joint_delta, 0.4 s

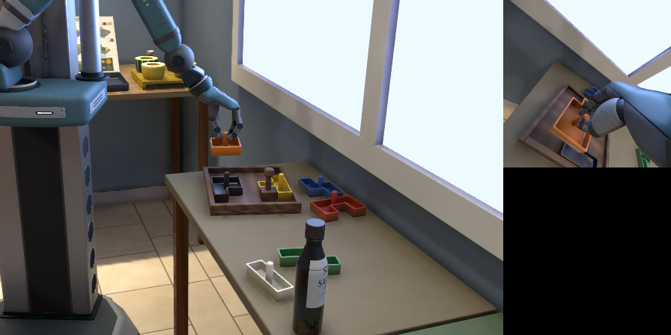R joints -93 32 119 -10 -1, 15 534 145, 1 3 -100, -6 100 3, 6, tips 15 37 124, 23 58 125, 6 58 124. Torso joints 633. Base. Camera 1595 563 647, -94 3 -35, 2 100 4

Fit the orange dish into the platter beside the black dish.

R485571492436507494t500509497i499495498m500496498 B500500500
